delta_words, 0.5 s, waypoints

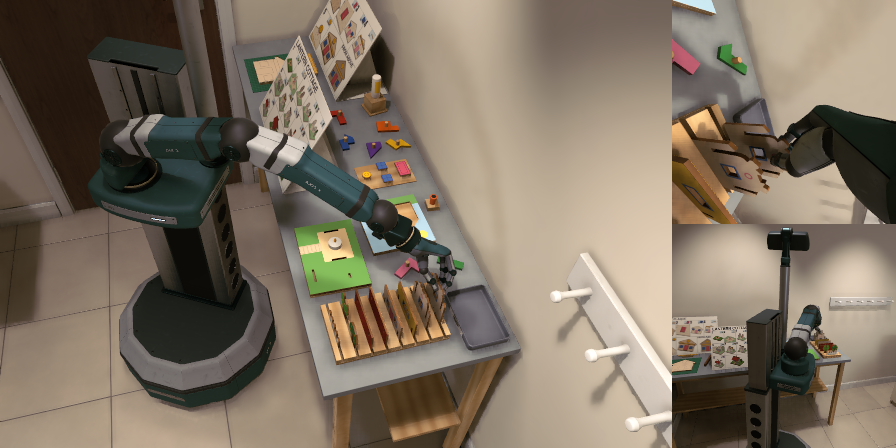R 264 1167 805, 21 80 -56, 94 -2 33, 0, tips 16 39 124, 22 53 125, 3 52 125. Base. Camera 2072, 1 76 65, 100 -1 0

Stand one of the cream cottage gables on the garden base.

R left 1 up 89 away 9 ccw 1 open 1t504534482i498479489m502488493 B500500500
